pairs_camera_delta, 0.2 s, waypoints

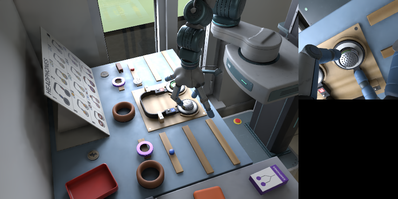R 145 -4 1012, 6 71 70, -82 44 -38, 45, tips 0 -32 157, 124 0 139, 0 32 157, -124 0 139. Camera 768, -5 -71 -70

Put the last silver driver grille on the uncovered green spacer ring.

position x=-22 y=-22 z=+4 rotation rx=+0.3 ry=+3.5 rz=+3.4 grip=+7 thumb thumb_x=+0 thumb_y=-4 thumb_z=+0 index index_x=+0 index_y=+0 index_z=+0 middle middle_x=+0 middle_y=+3 middle_z=+0 ring ring_x=+0 ring_y=+0 ring_z=+0
